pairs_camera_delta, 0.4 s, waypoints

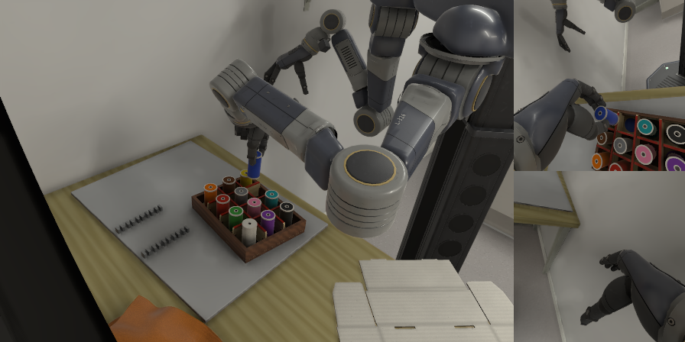R 91 -250 1268, -5 82 57, -100 -6 1, 96, tips 15 -12 123, 21 106 124, 4 106 125, -13 107 122, -28 104 102. L -3 -35 906, -5 82 57, -26 54 -80, 22, tips 15 -28 124, 24 -65 126, 6 -65 125, -10 -42 56, -22 -41 51. Base. Camera 627, 5 -82 -57

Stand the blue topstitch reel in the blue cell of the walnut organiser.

R: position x=+0 y=+0 z=+1 | L: position x=+9 y=+28 z=-3 rotation rx=-0.1 ry=-0.5 rz=-0.6 grip=-15 thumb thumb_x=+2 thumb_y=-22 thumb_z=-7 index index_x=-2 index_y=+12 index_z=-3 middle middle_x=+0 middle_y=+11 middle_z=-4 ring ring_x=+0 ring_y=-2 ring_z=-1 little little_x=+0 little_y=-1 little_z=-1 | base forward=+0 left=+0 turn_left=+0.0
